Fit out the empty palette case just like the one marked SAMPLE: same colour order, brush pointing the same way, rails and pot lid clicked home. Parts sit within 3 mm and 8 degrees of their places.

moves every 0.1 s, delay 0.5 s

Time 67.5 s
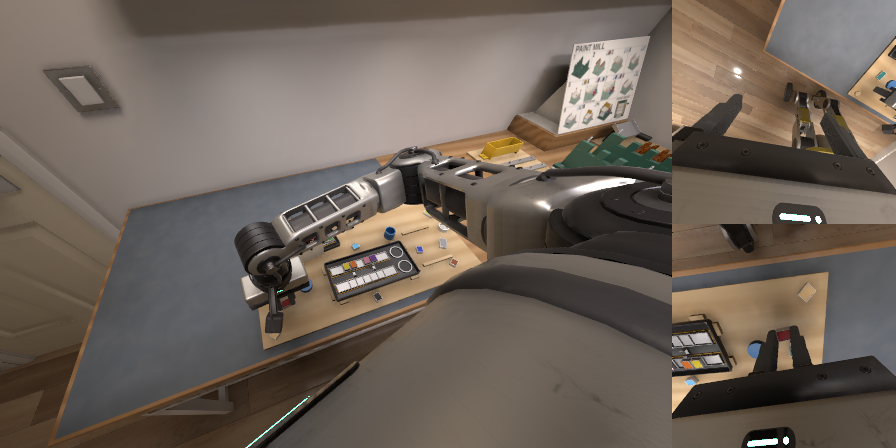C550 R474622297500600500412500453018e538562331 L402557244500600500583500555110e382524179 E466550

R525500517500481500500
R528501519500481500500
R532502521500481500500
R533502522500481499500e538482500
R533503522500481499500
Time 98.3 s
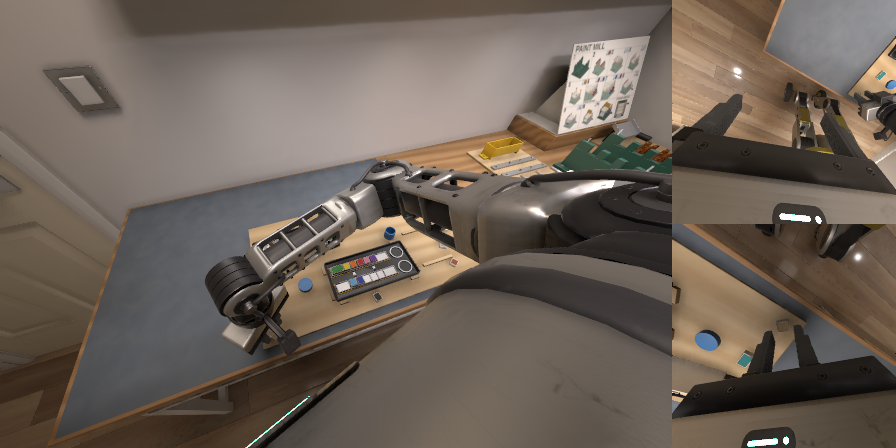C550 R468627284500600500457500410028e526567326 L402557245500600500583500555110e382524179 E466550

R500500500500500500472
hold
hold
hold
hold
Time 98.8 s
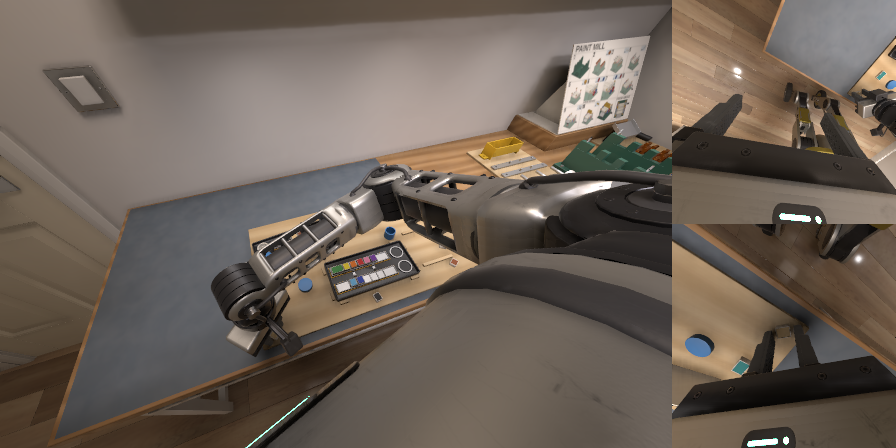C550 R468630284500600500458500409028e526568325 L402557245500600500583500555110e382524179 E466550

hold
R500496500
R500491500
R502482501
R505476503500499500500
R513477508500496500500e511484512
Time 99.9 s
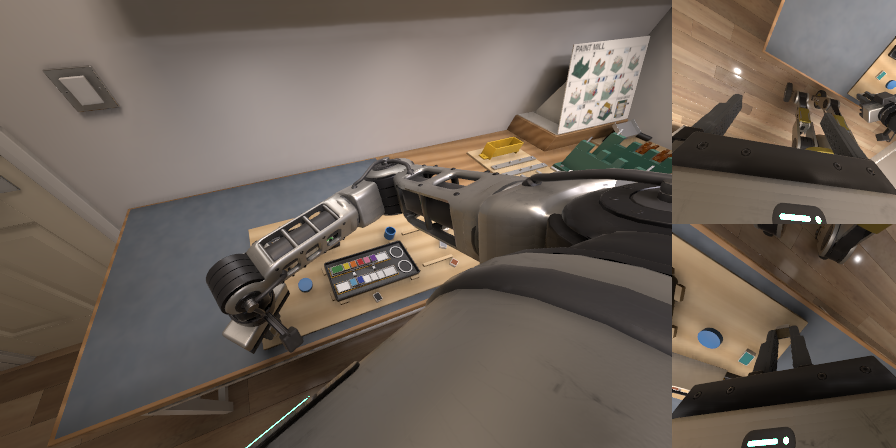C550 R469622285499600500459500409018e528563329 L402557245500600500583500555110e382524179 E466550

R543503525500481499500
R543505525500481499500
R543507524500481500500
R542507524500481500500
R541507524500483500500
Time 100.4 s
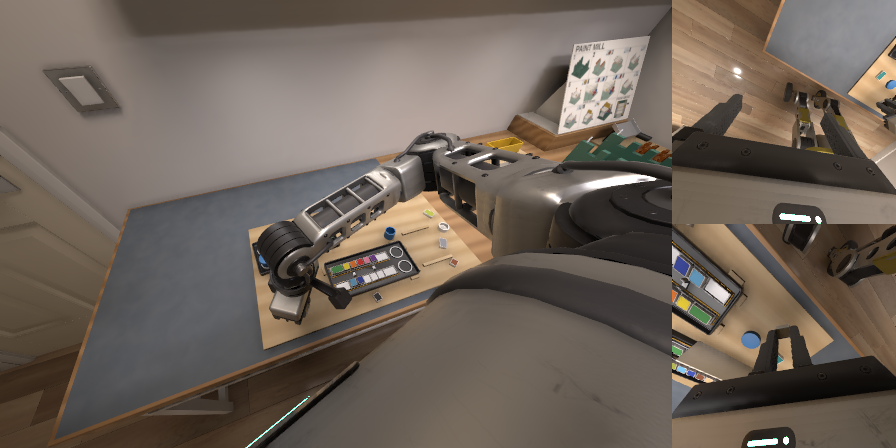C550 R489619296499600500483500401018e553555334 L402557244500600500583500555110e382524178 E466550

R538507522500486500500
R530506517501490500500
R522504512501494499500
R512503507500497499500
R505502503
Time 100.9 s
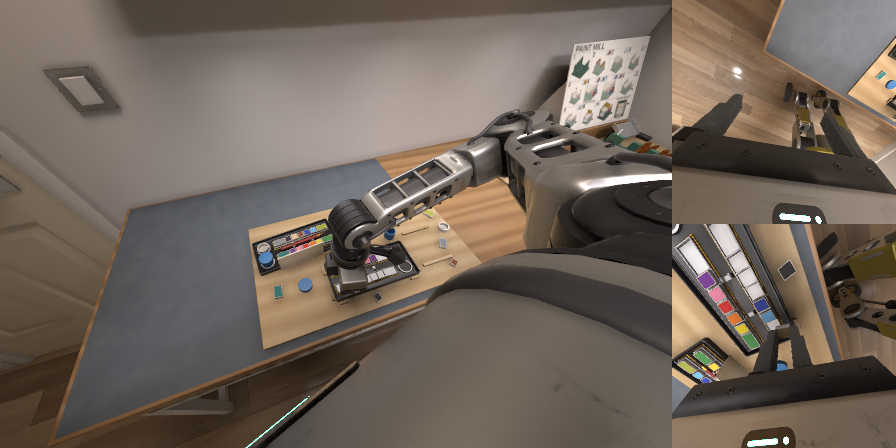C550 R512622309500600499518500402018e581545328 L402557244500600500583500555110e382524178 E466550

hold
hold
hold
R500499500500499500500
hold
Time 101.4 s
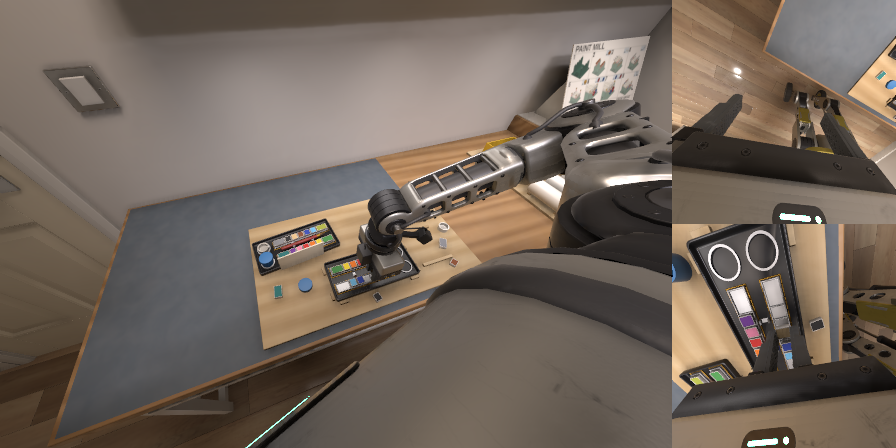C550 R524625315500600500531500405018e590541323 L402557245500600500583500555110e382524179 E466550

hold
hold
R499504500
R499507500
R500508500
R500506500500499501500
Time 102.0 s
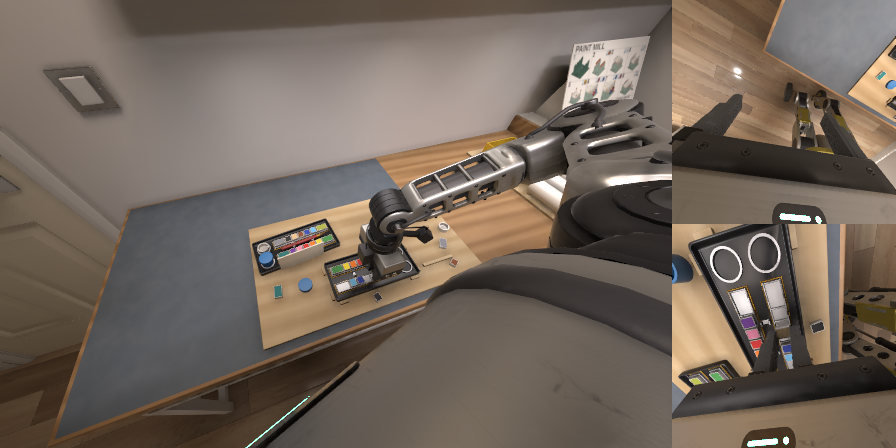C550 R524625315500600500532500405018e590541322 L402557244500600500583500555110e382524179 E466550

R500505500
R500504500
R500503500
hold
hold
hold
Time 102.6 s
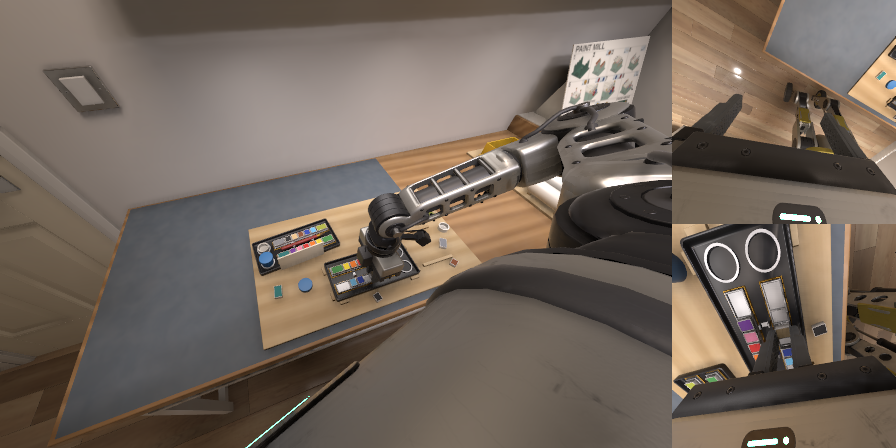C550 R524628315500600500533500405018e590543323 L402557245500600500583500555110e382524179 E466550

R500500500500500500510
R500500500500500500506
hold
hold
hold
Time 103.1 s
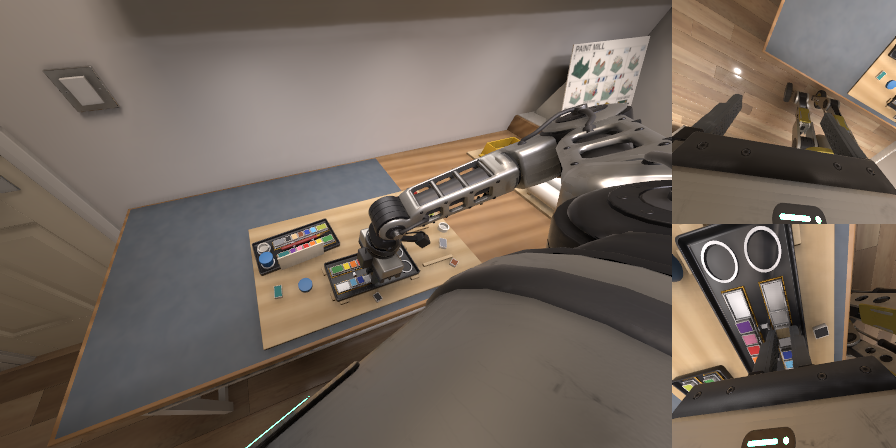C550 R524629316499600500533500405018e589543323 L402557245500600500583500555110e382524179 E466550

hold
R500496500e498495502
R500491500500501500500e499494501
R501484500500503500500
R505479501500506500504
R512483502500511500500
R519491504500516500500
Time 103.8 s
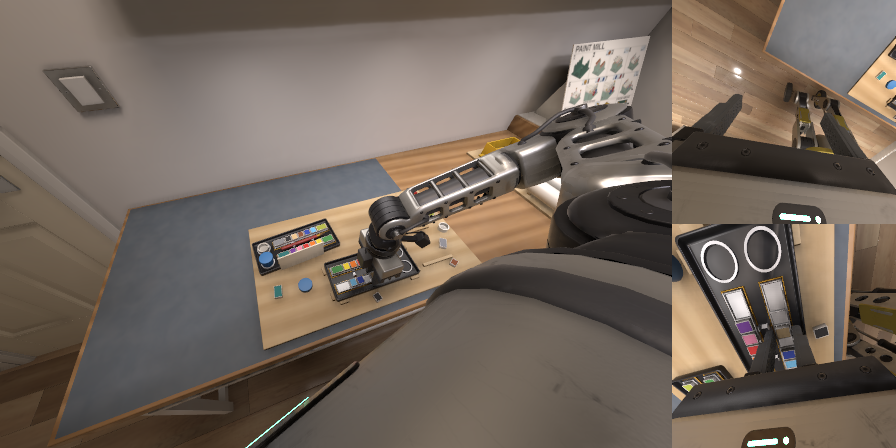C550 R524628315499600500533500405024e589542323 L402557245500600500583500555110e382524179 E466550

R529497506500519500500
R537500507500519500500
R543501508500519500500
R545501509500519499500
R545502508500519499500
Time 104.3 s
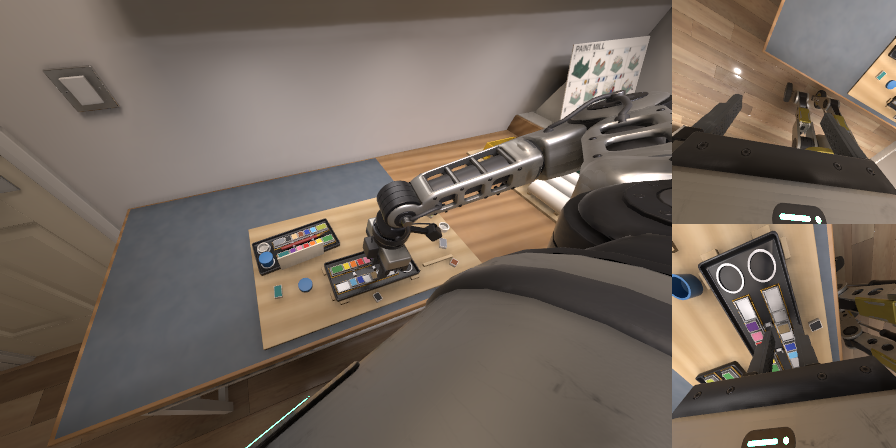C550 R529620316499600500517500401028e596537318 L402557245500600500583500555110e382524179 E466550

R545504509500520500500
R545505509500520500500
R545506508500519500500e512489472
R542505508500519500500e509494475
R536505508500519500500
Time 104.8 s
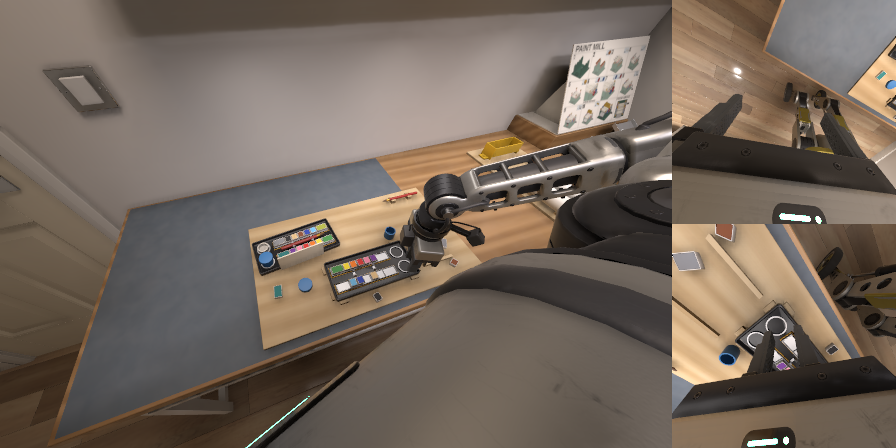C550 R551621320500600500481500402028e610528301 L402557245500600500583500555110e382524179 E466550

R527504505500518500500
R518503503500516500500
R510502502500511499500
R504501501500505499500
hold
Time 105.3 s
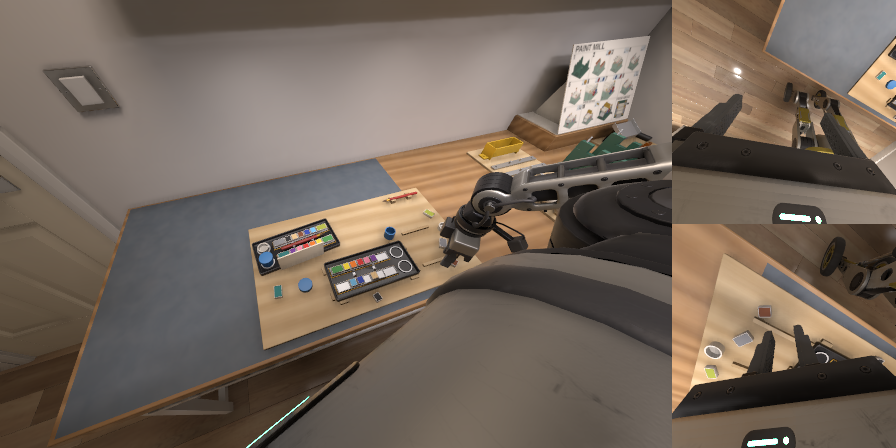C550 R574623324499600500447500415028e616523287 L402557244500600500583500555110e382524179 E466550

hold
hold
hold
hold
R500505501
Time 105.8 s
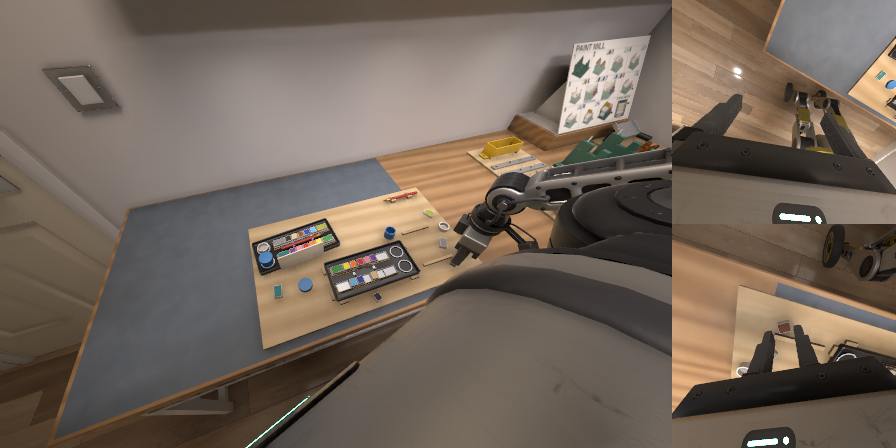C550 R580624325500600500433500426028e616521285 L402556244500600500583500555110e382524179 E466550

R499510501
R499512500
R500511500
R500508500
R500504500
R500502500
hold
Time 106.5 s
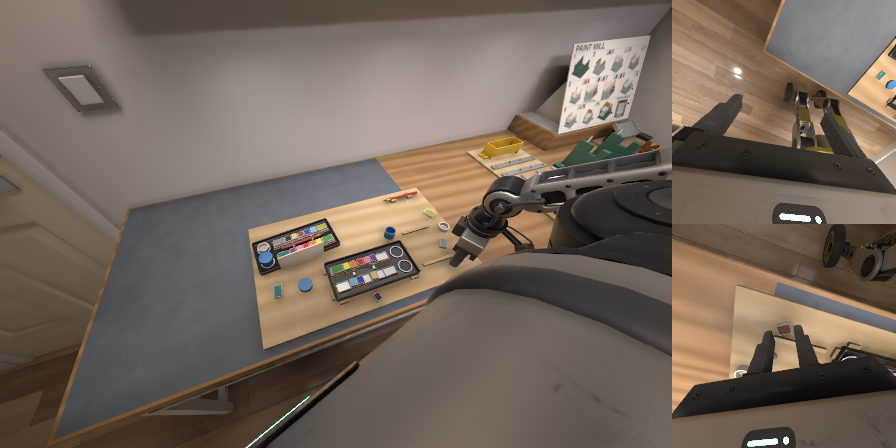C550 R579627326500600500433500425028e616523288 L402556245500600500583500555110e382524179 E466550

hold
R500500500500500500472
hold
hold
hold
hold
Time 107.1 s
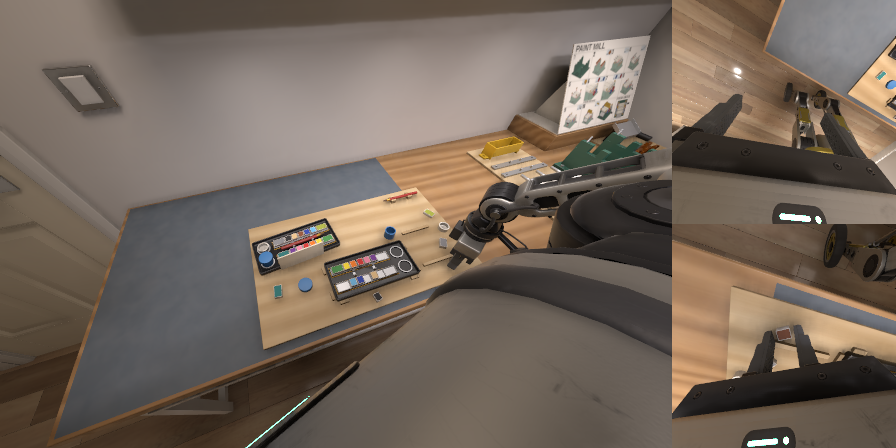C550 R579630326500600500433500426028e615523290 L402556245500600500583500555110e382524179 E466550

hold
R500497500
R500491500
R498482500500497500500
R495476499500494500500
R486478497500489500500
R477484495500484500500
R468492493499481500500
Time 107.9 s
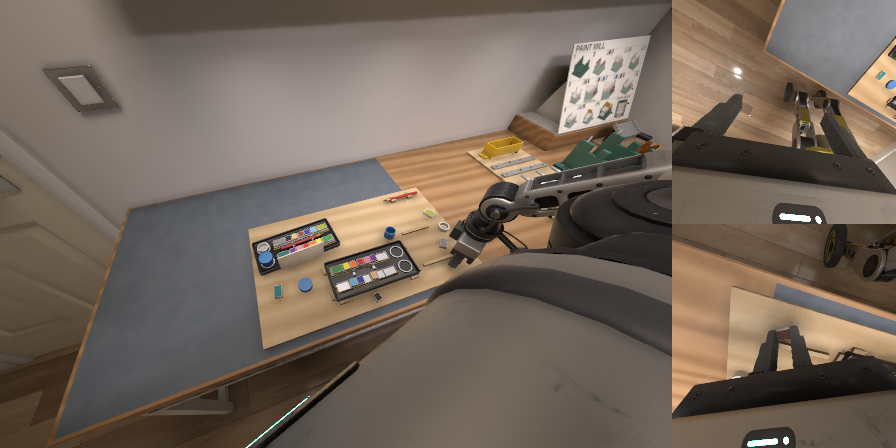C550 R579629326500600500433500426018e615523288 L402556245500600500583500555110e382524179 E466550

R460498492499481500500
R456501491500481500500
R455502491500481501500
R455503491500481501500
R455505490500481500500
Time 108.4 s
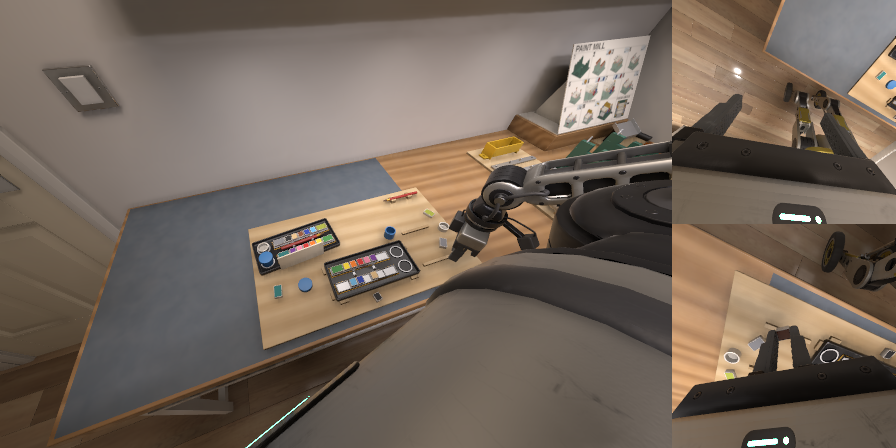C550 R572619324500600501449501414018e616521287 L402556245500600500583500555110e382524179 E466550

R455506490500480500500
R455507491500480500500
R457507491500481500500e464520536
R460506492500481500500
R469505495500482501500
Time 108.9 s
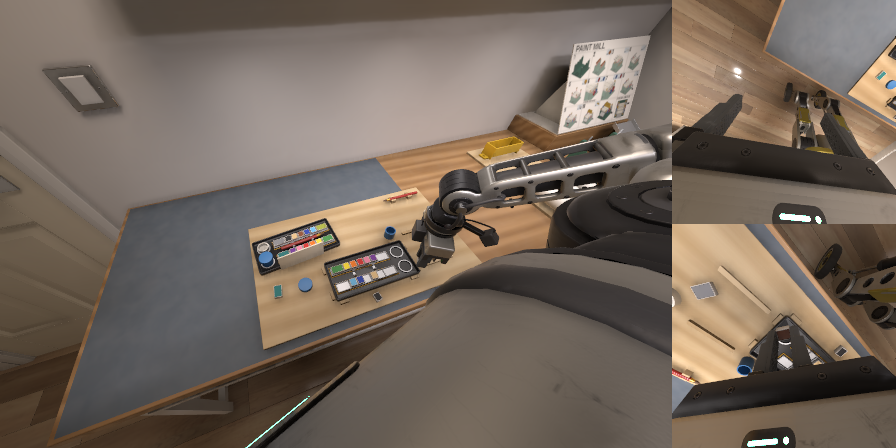C550 R548620320500600500483500401018e607530305 L402556245500600500583500555110e382524179 E466550

R479504495500484501500
R488502497500490500500
R495501499500495500500
hold
hold
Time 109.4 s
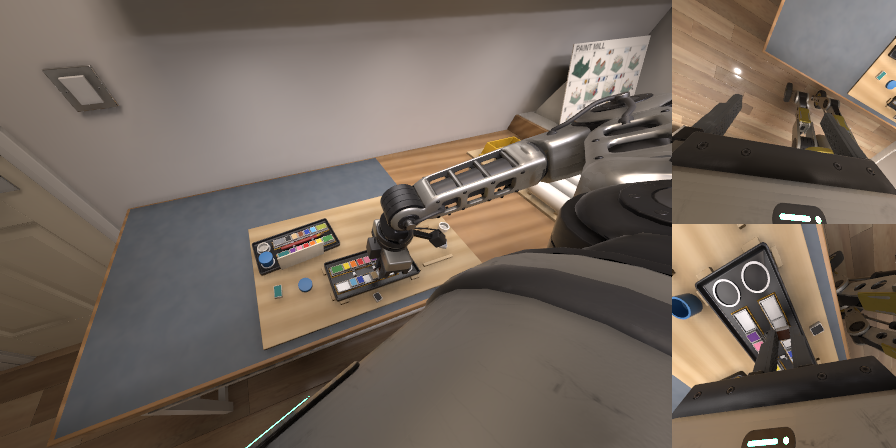C550 R525623315500600500520500402018e590541323 L402556245500600500583500555110e382524179 E466550

hold
hold
hold
R500503500
R500506500500501500500
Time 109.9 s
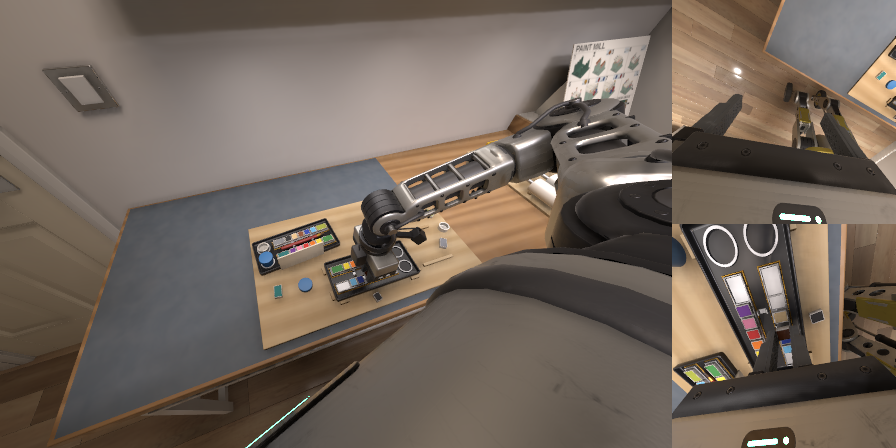C550 R521624314499600500533500405018e587542325 L402557244500600500583500555110e382524179 E466550

R500508500
R500507500
R500505500
R500504500
hold
R500501500
hold
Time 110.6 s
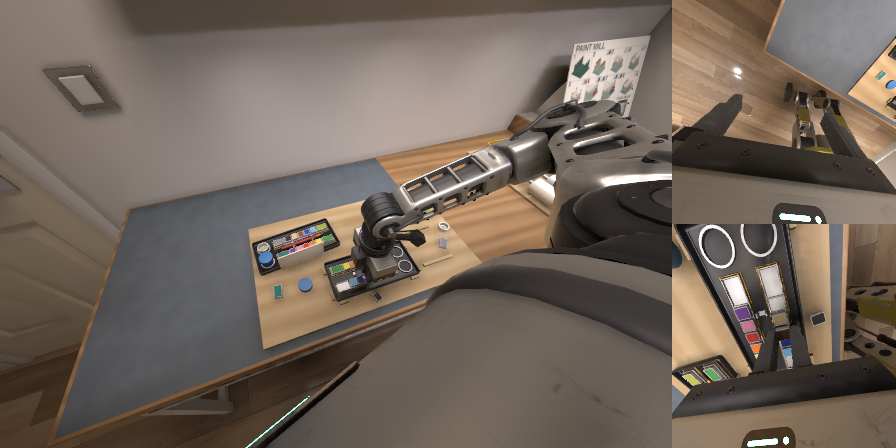C550 R521627314500600500532500405018e586543325 L402557245500600500583500555110e382524179 E466550

hold
R500500500500500499510
R500500500500500499506
R499500500500500500500
hold
R500500500
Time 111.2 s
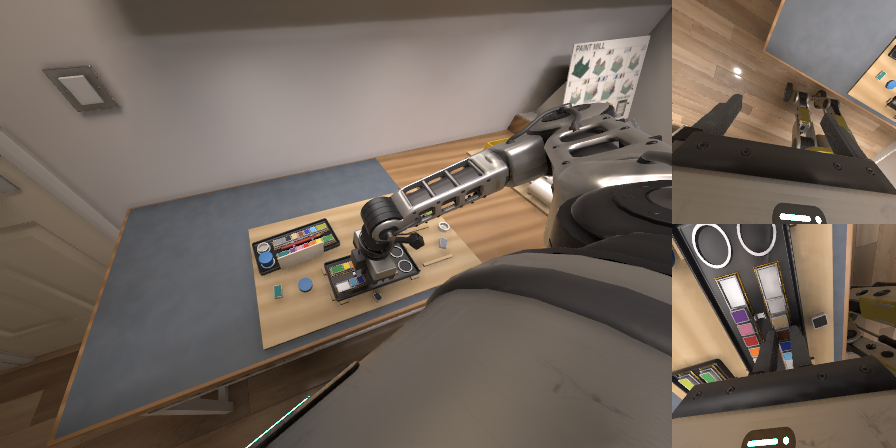C550 R521628314499600500532500405018e586544325 L402556245500600500583500555110e382524179 E466550

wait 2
R500496500
R501491500
R502483502500502500500
R504478505500504500504
R511481512500509500500
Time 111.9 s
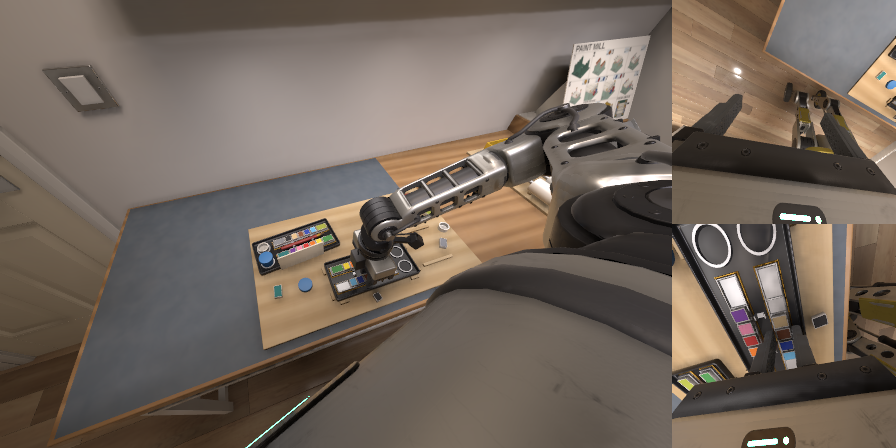C550 R521628314500600500532500405024e586544325 L402557245500600500583500555110e382524179 E466550

R519488520500514500500
R527495527500517500500
R531499533500518500500
R534500536500519500500
R535501537500520500500
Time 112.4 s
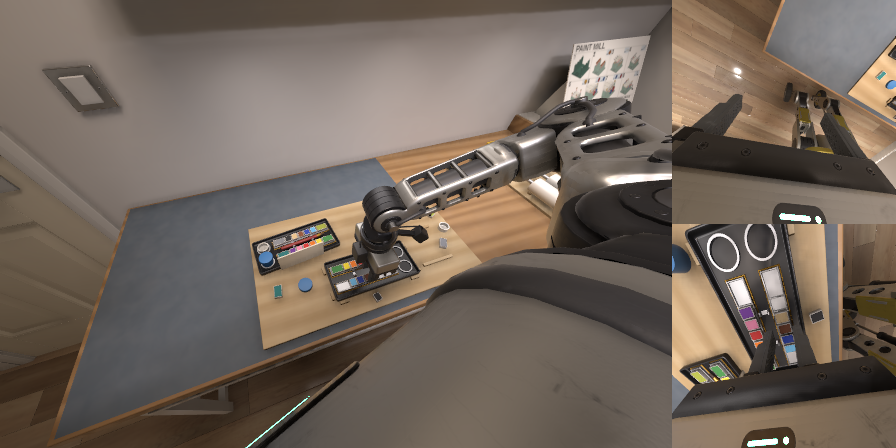C550 R522620316500600500528500404028e591539323 L402557244500600500583500555110e382524179 E466550

R535502536500520500500
R535503536500519500500
R535504537500519499500
R535506537500519499500
R535507536501519500500
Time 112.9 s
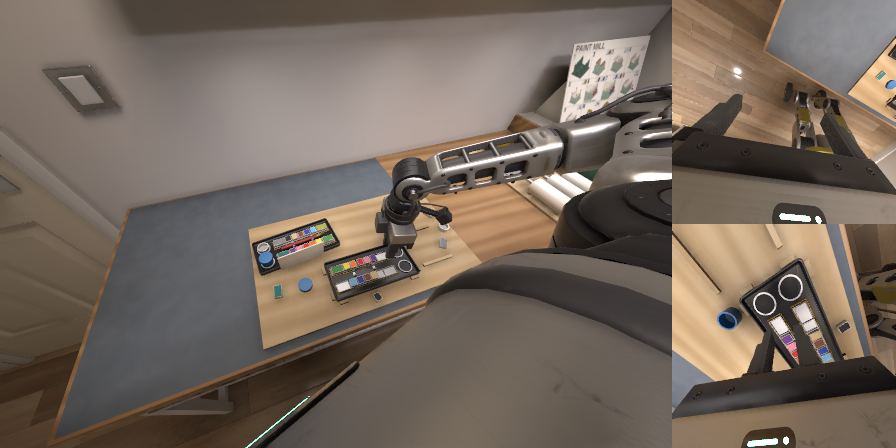C550 R538618332500600500494500400028e602533312 L402557245500600500583500555110e382524179 E466550

R535507536501519500500
R534506535501519500500
R530506533500519500500
R525505526500517499500
R517503519501513499500
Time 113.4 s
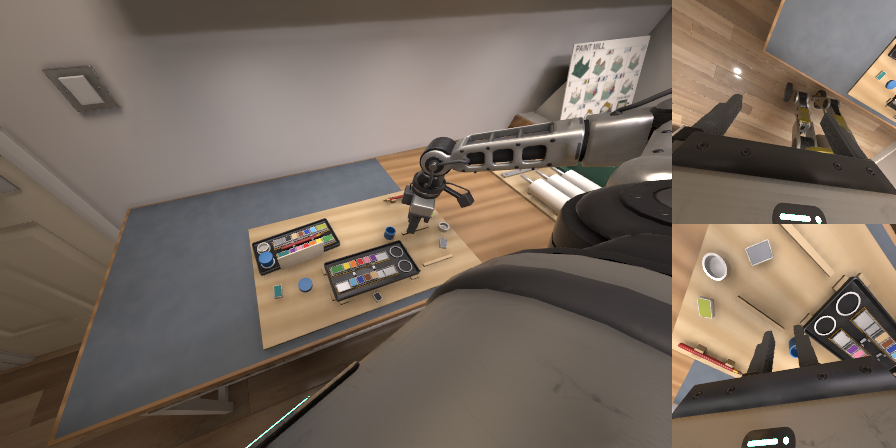C550 R557621352500600499459499409028e605532309 L402557245500600500583500555110e382524179 E466550

R510501510501508500500
R504500504
hold
hold
hold
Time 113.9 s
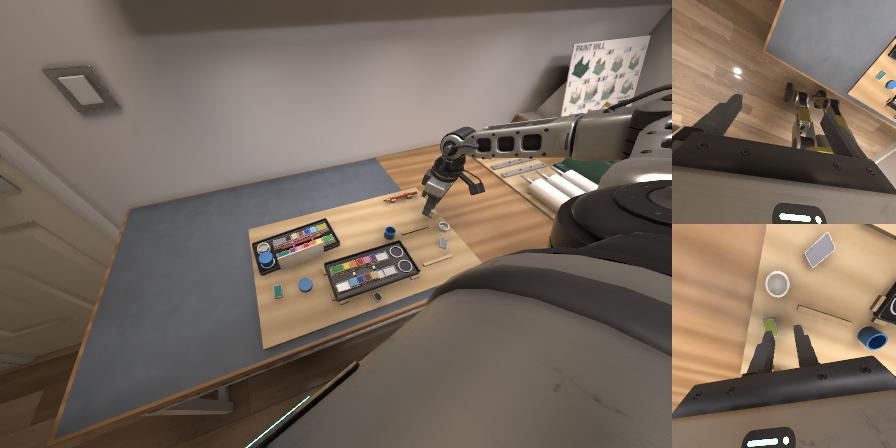C550 R574624368500600500431500428028e602534312 L402556245500600500583500555110e382524179 E466550

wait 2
R500506500
R500512500
R500514500
R500511500
R499508499
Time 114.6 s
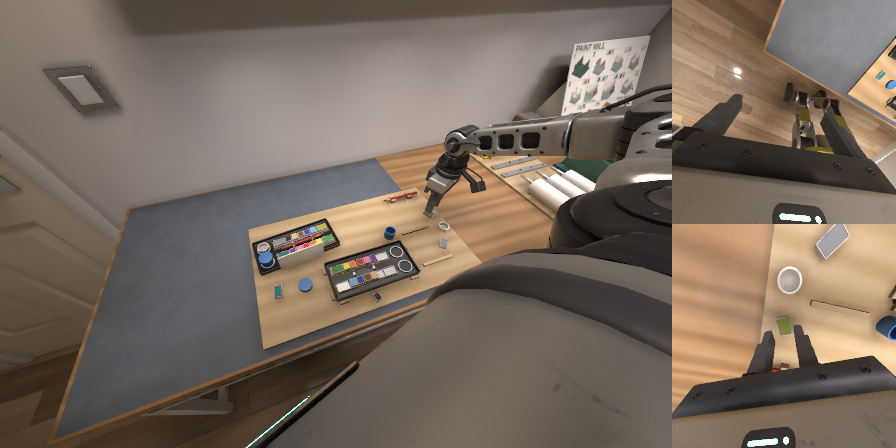C550 R575624370500600500428500431028e602534312 L402557245500600500583500555110e382524179 E466550

R500505499e498498504
hold
R500500501500501500500
hold
R500500500500500500472
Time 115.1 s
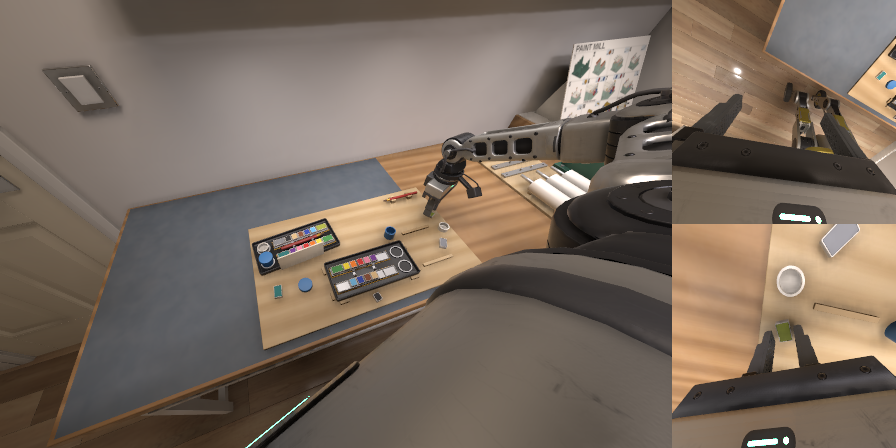C550 R575629370500600500428500431028e600536314 L402556244500600500583500555110e382524179 E466550

hold
hold
hold
hold
hold
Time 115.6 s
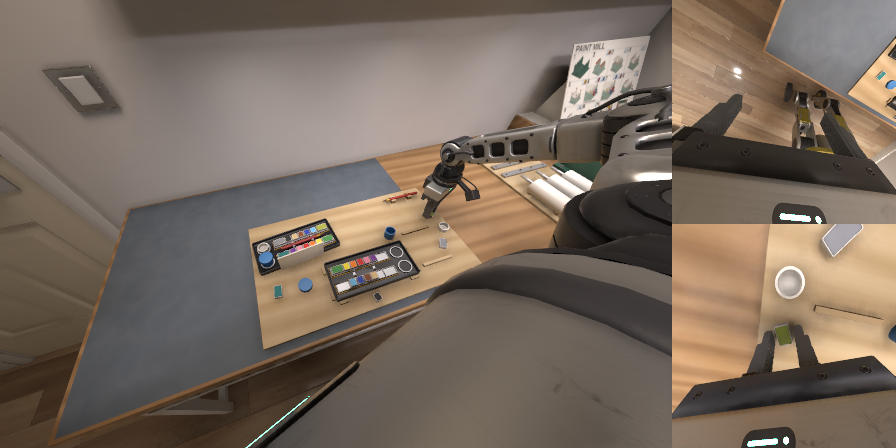C550 R575631370500600500427500431028e600535315 L402557245500600500583500555110e382524179 E466550

R500496500
R500491500
R498482499500499500500
R495475496500498500500
R487476489500495500500
R479482481500492500500
R471491473499487500500
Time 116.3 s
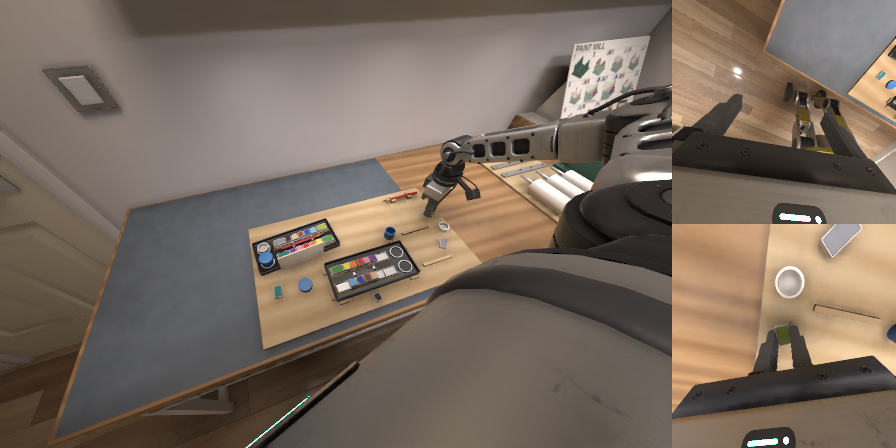C550 R575629370500600500427500431018e600535314 L402557244500600500583500555110e382524179 E466550

R465497468499484500500
R461500466500482500500
R461501465500481500500
R461502465499480500500
R461502465499480500500
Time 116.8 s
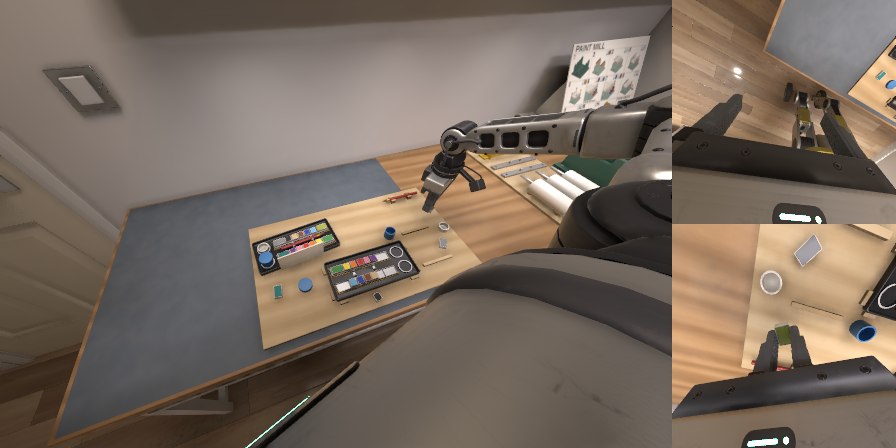C550 R566618362500600500437500422018e604532309 L402557245500600500583500555110e382524179 E466550

R461503465500481500500
R461504465500481500500
R461506465500481500500
R461507466500481501500e473511522
R461507465499481501500
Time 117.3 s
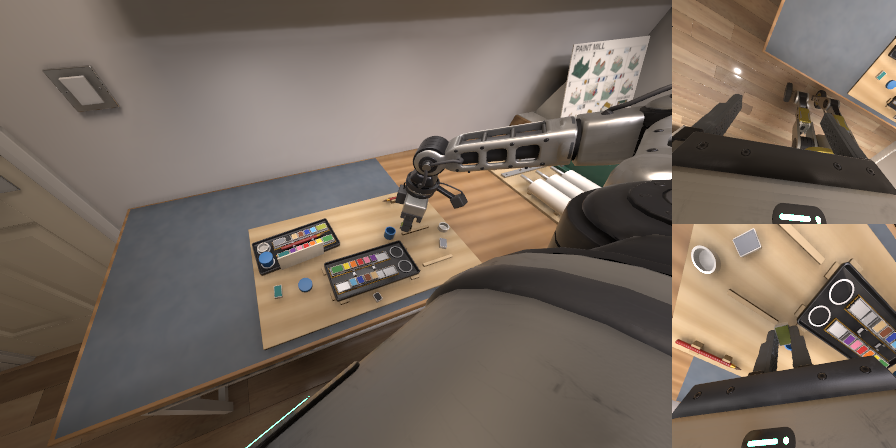C550 R545619343500600500468500405018e602533312 L402557245500600500583500555110e382524179 E466550

R461506466499481500500
R463506466500482500500
R465505469500484500500
R472504475500488500500
R480503482500492500500
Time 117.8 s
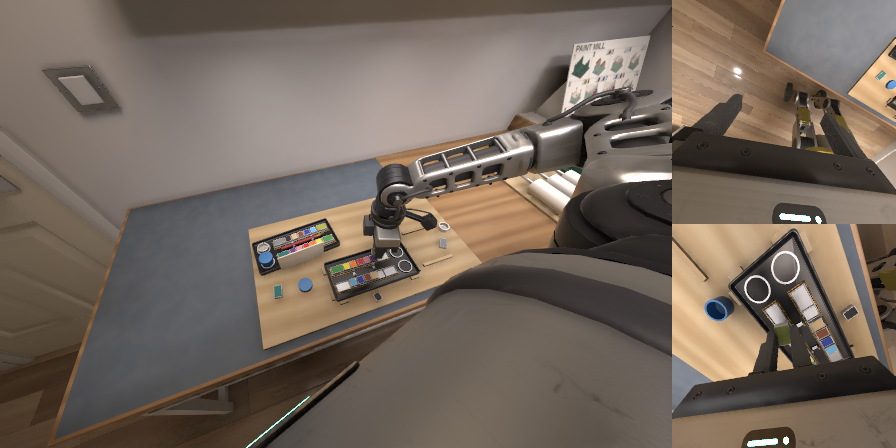C550 R524622325500600500504500400018e590539323 L402557244500600500583500555110e382524179 E466550

R489502490500495501500
R496501496
R499500499
hold
hold
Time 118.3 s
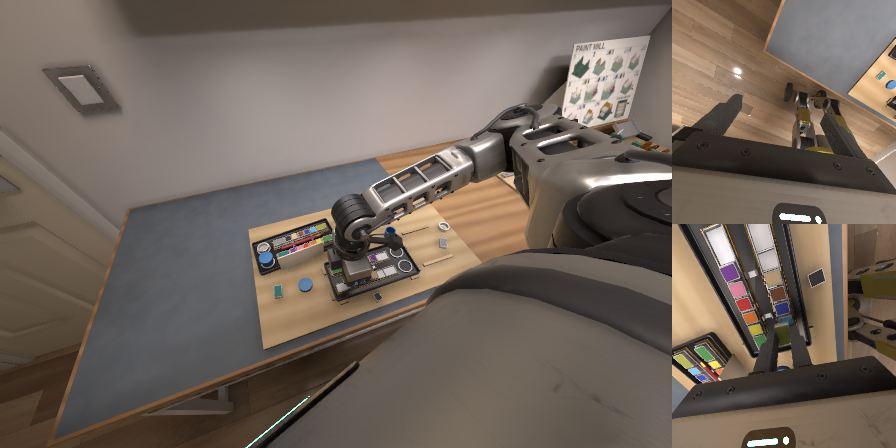C550 R507624310500600500530500405018e572547332 L402556245500600500583500555110e382524179 E466550

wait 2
R500503500500500499500
R500507500
R500508500
R500506500
R500505500
R500504500
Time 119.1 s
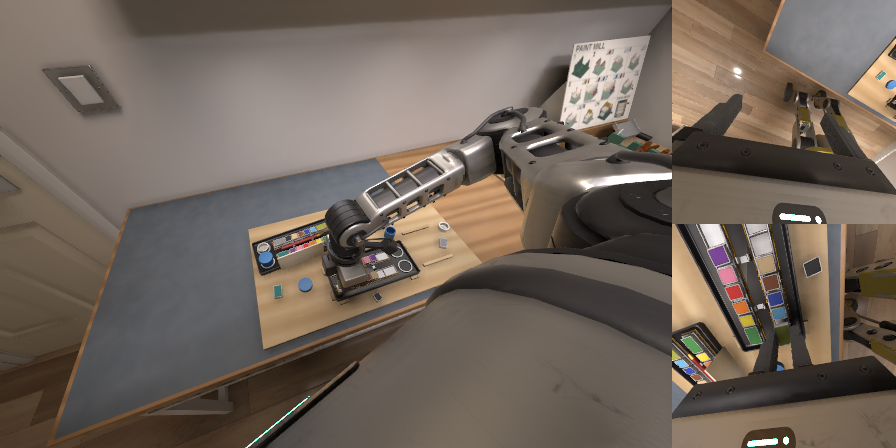C550 R506625309500600500531500405018e570548332 L402556245500600500583500555110e382524179 E466550

R500503500
hold
hold
hold
R500500500500500500510
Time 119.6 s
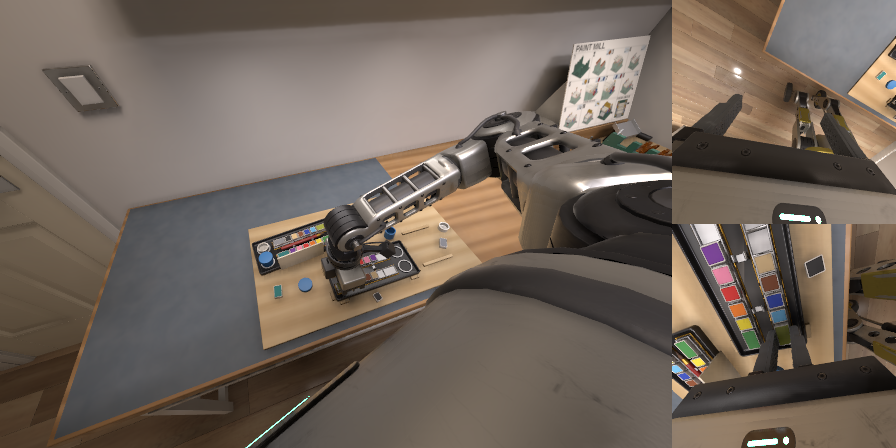C550 R506628309500600500531500405018e570550332 L402556244500600500583500555110e382524179 E466550

R500500500500500500506
hold
hold
hold
hold
R500496500
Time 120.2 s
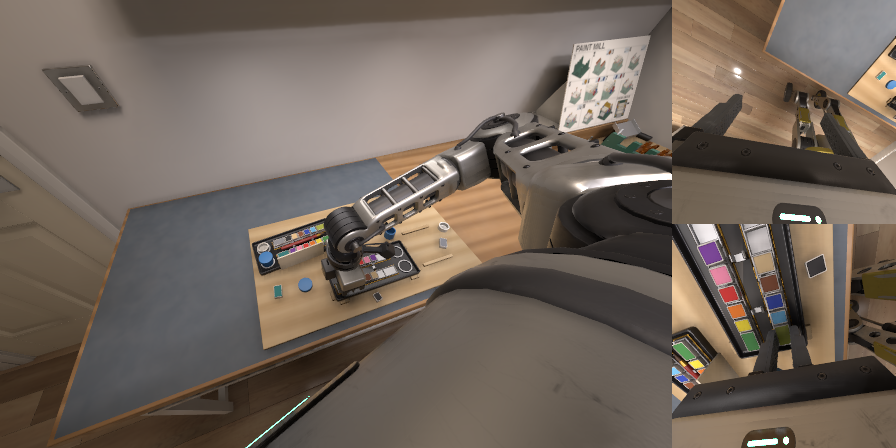C550 R506629309500600500531500405028e570550332 L402556245500600500583500555110e382524179 E466550

R500491500
R500486500500503500500
R501484500500506500500
R502489500500512500500e504492501
R503496499500517500500
R505500498500519500500
R507500498500519500500
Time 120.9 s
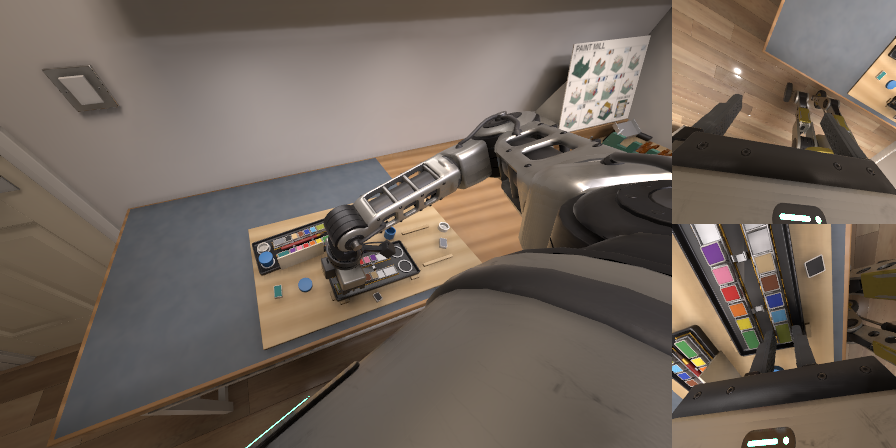C550 R506626309500600500531500405024e570548332 L402556244500600500583500555110e382524179 E466550

R510500497500519500500
R511500496500519500500
R514500496500520500500
R515501496500520500500
R517501494500519500500
